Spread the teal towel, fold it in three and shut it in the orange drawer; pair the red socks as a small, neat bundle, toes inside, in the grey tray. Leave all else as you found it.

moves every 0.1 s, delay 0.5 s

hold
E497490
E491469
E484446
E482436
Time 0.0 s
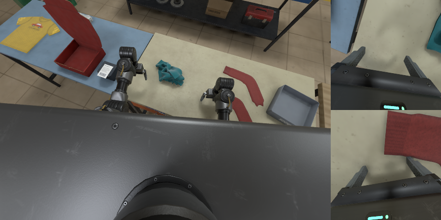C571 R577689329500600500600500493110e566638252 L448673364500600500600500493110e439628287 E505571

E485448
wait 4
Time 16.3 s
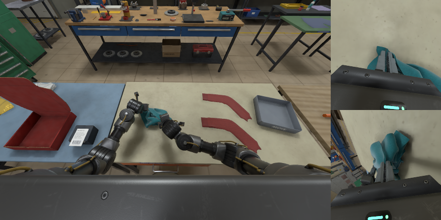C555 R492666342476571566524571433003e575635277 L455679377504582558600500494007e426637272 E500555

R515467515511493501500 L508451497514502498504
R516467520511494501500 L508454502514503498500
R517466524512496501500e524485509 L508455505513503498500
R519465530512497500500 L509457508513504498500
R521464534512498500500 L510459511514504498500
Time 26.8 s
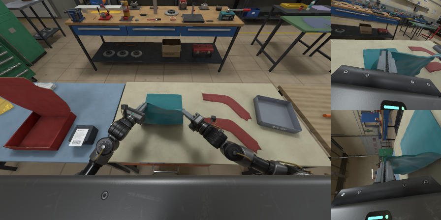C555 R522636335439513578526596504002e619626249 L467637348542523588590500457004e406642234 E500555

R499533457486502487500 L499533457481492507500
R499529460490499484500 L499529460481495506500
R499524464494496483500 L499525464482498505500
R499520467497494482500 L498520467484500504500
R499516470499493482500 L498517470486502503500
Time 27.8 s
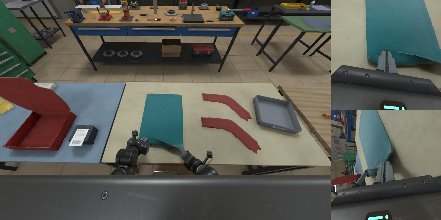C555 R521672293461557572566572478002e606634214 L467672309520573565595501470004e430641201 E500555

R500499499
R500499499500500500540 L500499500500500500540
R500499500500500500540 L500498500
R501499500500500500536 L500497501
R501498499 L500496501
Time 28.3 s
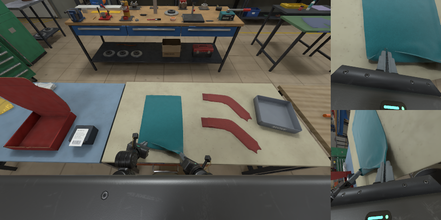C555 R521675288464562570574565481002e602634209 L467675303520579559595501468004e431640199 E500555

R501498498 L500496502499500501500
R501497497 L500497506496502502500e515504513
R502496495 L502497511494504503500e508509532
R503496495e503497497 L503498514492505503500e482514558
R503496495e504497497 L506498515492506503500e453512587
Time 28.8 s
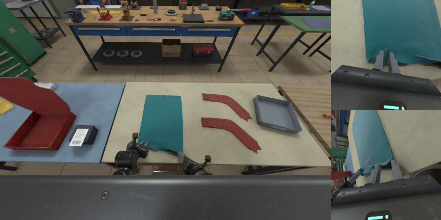C555 R521674288464562570574565481037e603634209 L467674304520579559595501468021e431640200 E500555

R502496494e503497496 L501500514491506504500e435500606
R502496494 L496502514490505505500e449491589
R503495494500500499500 L496501514490504505500e476491556
R504495493500499498500 L500501513491505504500e500496531
R502496494502494493500 L501506510492505504500e517502511
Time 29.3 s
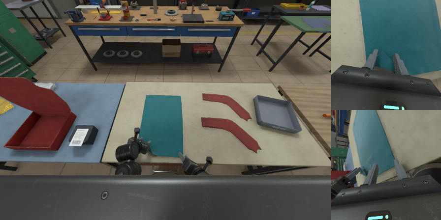C555 R522673286464562570574565481044e603633207 L468672308519583552593501463044e432644212 E500555

R499497499504490487500 L501512506493504503500e522504499
R496499503505487484500 L496515495494500502500
R494500505505485483500 L491512484496497501500
R494500506505486484500 L487506474497495502500
R495500505505487485500 L487502468497493502500
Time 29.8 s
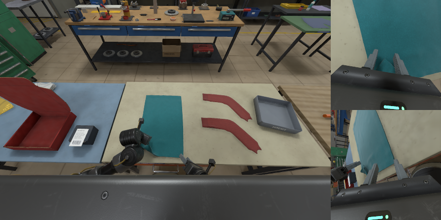C555 R524670283464562570575564481044e605632204 L468673315517591537589501455044e414643248 E500555

R496500504504490486500 L487501466496492502500
R496500505504493487500 L489502465496492501500
R495500505503496487500 L491502464495492501500
R496502505502498485500 L493500466497491501500
R495510506498499481500 L496493477501488499500
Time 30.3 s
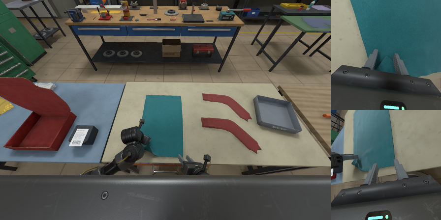C555 R522670284466566567590542505044e600634205 L466678310514595528590500455044e413643246 E500555

R495516506494500479500 L498487488504487498500e473478530
R496512504494500485500 L499490496503491498500
R498505501
hold
hold
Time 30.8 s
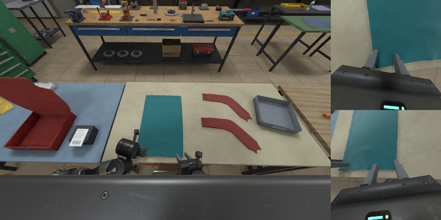C555 R520670287474569568597518518044e586637201 L460679293506597524595501469044e393635249 E500555

hold
hold
hold
R499500501
hold
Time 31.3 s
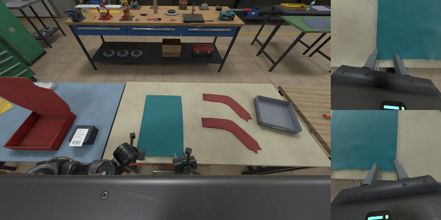C555 R519674288489577563598499518044e564639197 L460676290505596528598501482044e386629257 E500555

hold
hold
R500501500 L500501500
R500508499 L500508500
R501515497e517502506 L500515499
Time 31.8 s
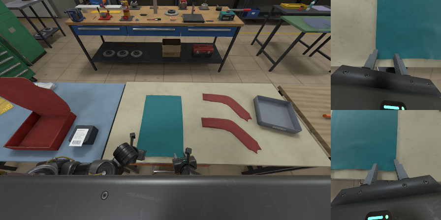C555 R519674288489577563598499518044e564639197 L460675290505596528598500482044e386629257 E500555

R501514497e515502505 L500513499
R501507499500500500485e507500503 L500507499500500500485
R497502500 L502502500
R495500501500500500490 L504501500500500500490
R494500500500500500490 L505501500500500500490
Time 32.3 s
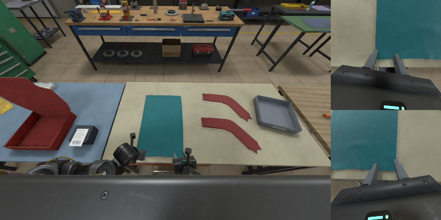C555 R519676288489577563598499518044e565639198 L460677290505596528598500482044e387630256 E500555

R495500500499500500490 L506501500500500500490
R495500500499500500490 L506500500500500500490
R495500501500500500490 L506500500500500500490
R496500501500500500490 L503501500500500500490
R498500500500500500492 L501501500500500500490
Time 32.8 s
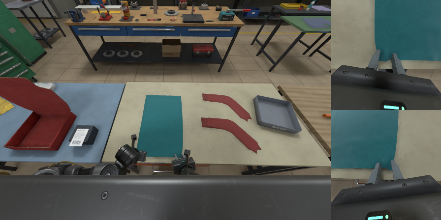C555 R518679288489577563598499518029e567640199 L461680290505596528598500482029e388632253 E500555

L500501499500500500494
R500501500500500500495 L500501499500500500494
L500501500500500500494
hold
hold
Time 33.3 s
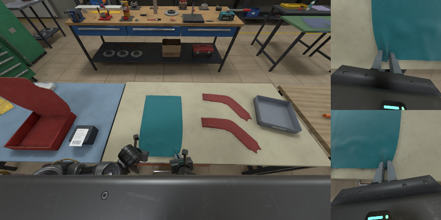C555 R515679288489577563598499518008e564640199 L463680290505596528598500482013e390632256 E500555

hold
hold
hold
hold
R502486509503503501497 L499485508503500500497
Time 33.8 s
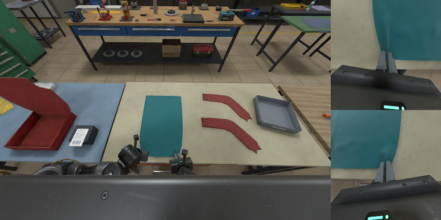C555 R515679288489577563598499518004e564640199 L463680290505596528598500482005e390632256 E500555

R503471519505504501500e476498497 L499470519507500499500
R503467531506501501500e474501505 L499465532511497498500
R502473540506496501504e489507520 L500471539514494498504
R503478546505492501500e506513537 L501477545515492498500
R504481548503490501500e517514549 L503481548515492498500
R504488549500490500500e518512555 L503488548512493498500
R502495547497492499500e513509556 L502494548508494499500
R501503544493496498500e504505555 L503502544502497499500
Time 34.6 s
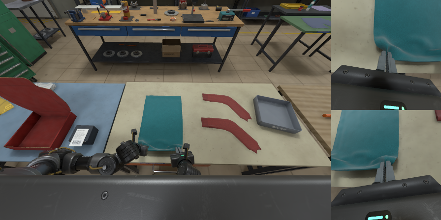C555 R516669297489572568599500516004e557639200 L463670299505592539599501485004e386626266 E500555

R501508543490498497500 L502506545499498500500
R502511543489499496500e491498552 L501511544497499500500
R503512542488499496540e486496548 L500513545497499501540
R504512538489500497500 L499514539496500501500
R503510532490500498500 L498511534497500501500
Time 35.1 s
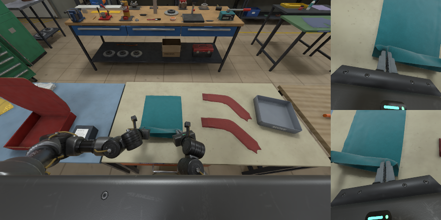C555 R517663321479572566595500530004e561645223 L464663323502582558600501497004e386618280 E500555

R502506520494500498500 L496508520498500501500
R502501509 L495504509
R503500500499501499500 L495501501499500501500
R502499496498502500518 L498500495497501500518
R498501486492505499500 L501502485491505501500
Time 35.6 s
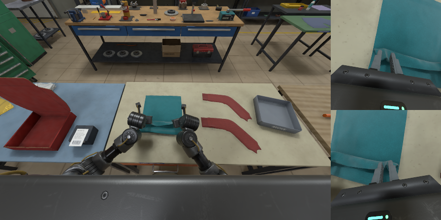C555 R517669342483585551595500531023e555644248 L464668344502586551600500497030e414640259 E500555

R493504475486509497500e547489541 L505505474485509502500
R494509471482514496500 L505509471481509502500
R496512475482518497500 L505512476481506502500
R496513493487517498500 L504513493486500502500
R498512513492513499500 L502512513492495501500
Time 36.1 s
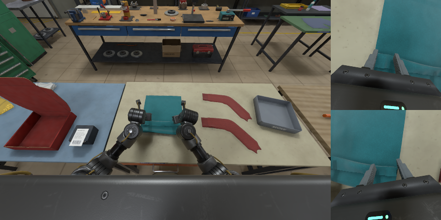C555 R518670345486588545596500529062e554643256 L463670347502588547600500496049e423642259 E500555

R499508528497506500500 L501508529499495500500
R501503537502500500500 L501503537504496500500
R502499541506500500500 L502499541508496500500
R503498542510503500495 L502498542511495499495
R504496546515504500500 L500496546514495499500
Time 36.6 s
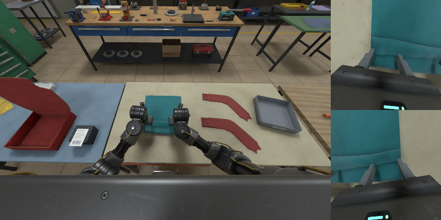C555 R516675336500597524600499504062e566637273 L465675338502598521599501487062e431642259 E500555

R505494551518503499500 L498494550516495499500
R508491556522500499495 L496491556518495500500e514490519
R510490558524497499495e492499499 L495491557517496500495
R511493556522496500495e498497505 L495491556515498500500
R509495554518495500495 L496494553513500500495
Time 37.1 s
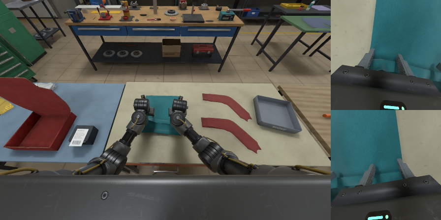C555 R517676355501595531600500498062e551635276 L466676357501595531600501496062e439638269 E500555

R506500548511494500494 L497500548510502500500
R504503544505493500500 L498505544506505500497
R503507542501492500500 L500509541503507500500
R502508537499493500500 L501509536502508500500
R501505523499495500500 L502506522501505499500
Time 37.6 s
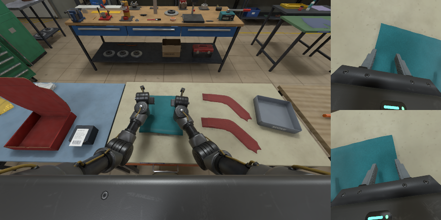C555 R521673384500579561600500500047e544633277 L463673386498583555600501502047e446632280 E500555

hold
hold
hold
hold
R500501501
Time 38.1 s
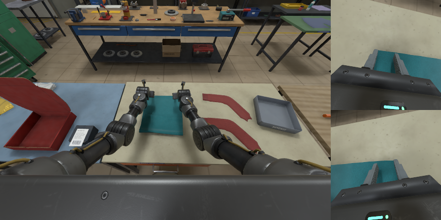C555 R522677404493576564599499511044e544622293 L463676406504579561600501492044e448619296 E500555

L499501502
L499501501
hold
hold
hold
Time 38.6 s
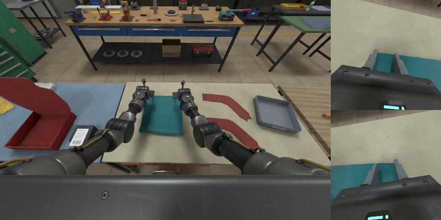C555 R522676406492576565599499513044e544620296 L463676407505579561600500492044e448617299 E500555

hold
R500505498 L500505496
R500510495 L500509493
R500509495 L500509494
R499504498500500500486 L500504498500500500485
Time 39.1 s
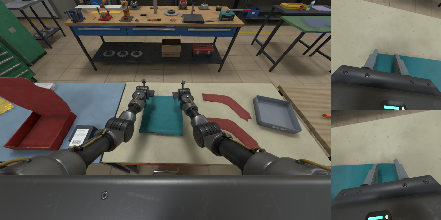C555 R522676406492576565599499513044e544620296 L463677407505579561600500492044e448617299 E500555

R498502500 L502502499
R496501501500500500490 L505502499500500500490
R494501501500500500490 L506502499500500500490
R494501501500500500490 L506502499500500500490
R494500500499500500490 L506502500499501500490
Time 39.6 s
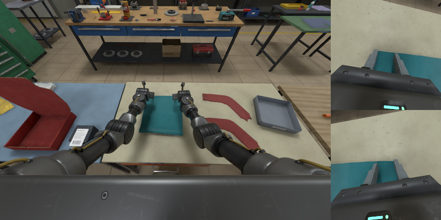C555 R522679404492576565599499513044e544621295 L463679406505579561600500492044e448618297 E500555

R495501500499500500490 L506502500499500500490
R496501501500500500490 L503502500500500500490
R499501501500500500495 L502502500500500500490
R500500500500500500495 L500502500500500500490
L500502500499500500491
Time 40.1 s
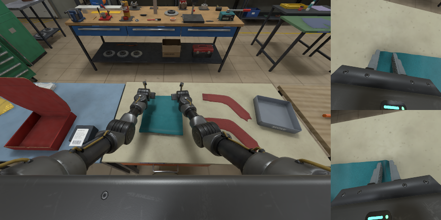C555 R520680405492576565599500513020e543619296 L466680406505579562600500491026e449618298 E500555

L500502499499500500494
L499502499500500501494
R500501500500500500490
hold
L499502500499500500500
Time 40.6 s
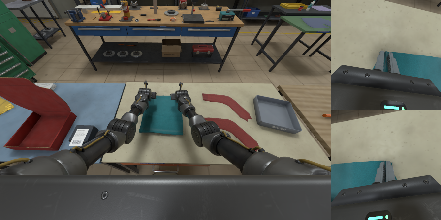C555 R518679404492576564599500513005e542619296 L467679406505579562600500491013e450617298 E500555

L499502500499500500490
hold
R500493495498496500500 L499495494500503500500
R501480484495490499500 L498482484501508500500
R501471472493487498500 L496472472501509500500
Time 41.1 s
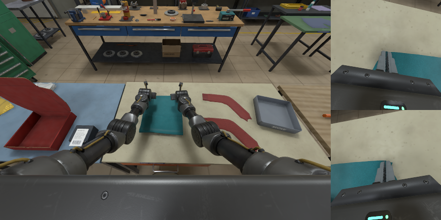C555 R518680404492576565599500513004e542619296 L467679406505579562600501491004e450618298 E500555

R500470462494490499500 L496469464500507500500
R500473457495495499500 L497473459499503500500
R499478454496498499500 L497478457498499501500
R498482453496500499500 L497482456497497501500
R498486451496502499500 L497486455496497501500
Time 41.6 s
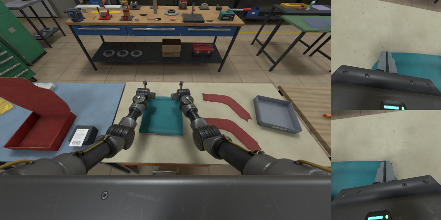C555 R519675400487579560598499521004e544622292 L466675401509579561599500484004e448622292 E500555

R499491452496502498500 L498491455495498501500
R498497452495501498500 L498497455494499501500
R498502454494501499500 L498503456494500502500
R498507454493501499500 L497508457494501502500
R499511454493501498500 L497511457493501501500
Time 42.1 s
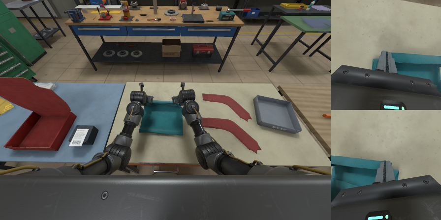C555 R518663377485583553596500527004e547634277 L465663380510580559599500483004e444635275 E500555

R499513454492501498500 L498512456493501501500
R499512456493501498540 L498512458493501502540
R499510462494501499500 L497511465494501502500
R501508473495500499500 L496508475496501501500
R502504486 L496505487
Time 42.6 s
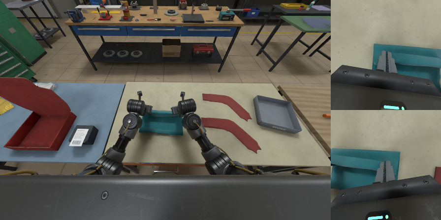C555 R518663353489588545597500525004e559640266 L465663357508586551599500484004e435641262 E500555

R503502496 L497502496499500500500
R503501501499501500500 L498501501498500500500
R501502508497503500518 L500501508496499500518
R498502519495507499500 L503502519494498501500
R496504529493509499500 L506504528491497502500
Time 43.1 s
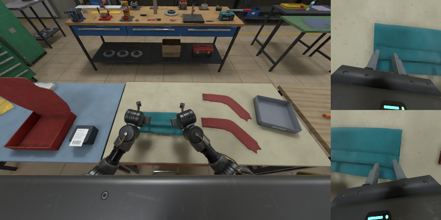C555 R518668334491593537597500524044e568642259 L464668340507590543598501482043e427644251 E500555

R495506534491511499500 L507506533489496502500
R495510527491510499500 L506509526489497502500
R497514513492507499500 L504514512490499502500
R498514494495503499500 L502514494492500501500
R498509476498498500500 L501509477
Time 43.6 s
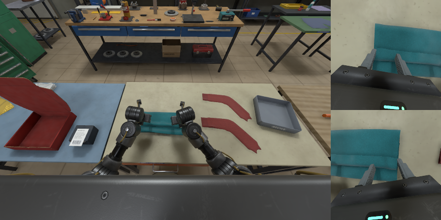C555 R518669339494594532599500517062e565642262 L464669344506593537599500484060e431643255 E500555

R498504465501495500500 L499503466500501500500
R498501462502493500500 L498501462502501500500
R499500462503493500500 L498500462504502499500
R499500463503494501500 L499500462506503499500
R501496464506494501500 L496496464508504499500
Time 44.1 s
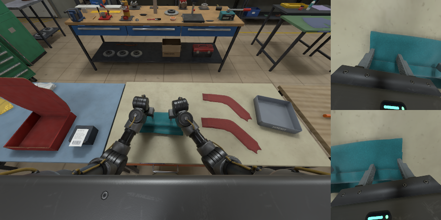C555 R516675345499598520600500505062e555638271 L466675350502598520599500487062e440638268 E500555

R506489466511492502500 L491490467511504498500
R517482470515492503500 L482483472513502497500
R528477476517493504500 L471477478515499497500
R540477482516497504500 L460477486516495498500
R548481489512502503500 L451481493516492498500
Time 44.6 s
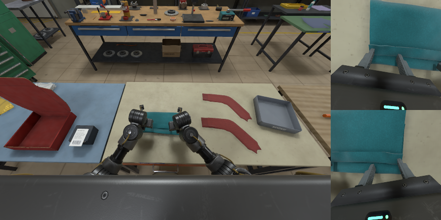C555 R515675326496597524599500517062e565643258 L465675331504596527599501484062e431644252 E500555

R553484494509506502500e567468491 L445485498516491498500e456484461
R554486495507507502500e563464490 L444486499517490498500e470485454
R544489494506506502500e550467493 L455489499514492499500e474485465
R522495496e525481496 L475494500e484490483
Le497498495
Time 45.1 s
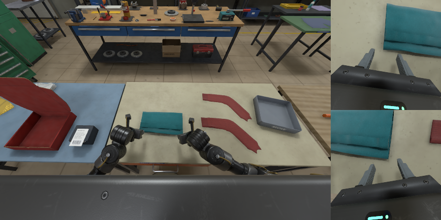C555 R529665314488587548597499526062e597638251 L451666320506586550599501486062e408643234 E500555

R499501502 L497501503500499500500
hold
hold
hold
hold
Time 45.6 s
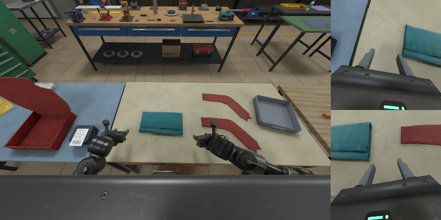C555 R548660312490581558599500517062e624623249 L431660319501574567600501497062e391635217 E500555

hold
R501500501 L500500500
hold
hold
hold
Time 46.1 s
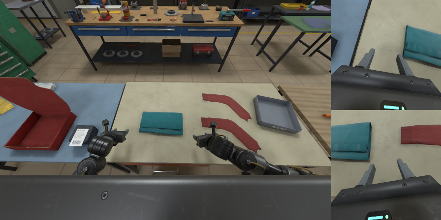C555 R548660312490581557599500517062e624623248 L431660319501574567600501498062e393636216 E500555

hold
R494501509499503500460e488508508 L506501507498500500460e498501515
R488502516497505500460e474517513 L514501515496501500460e510508523
R484502520496506500460e466521515 L517502520494501500460e546520516
R482502522496507500460 L519503520493501500460e564524514
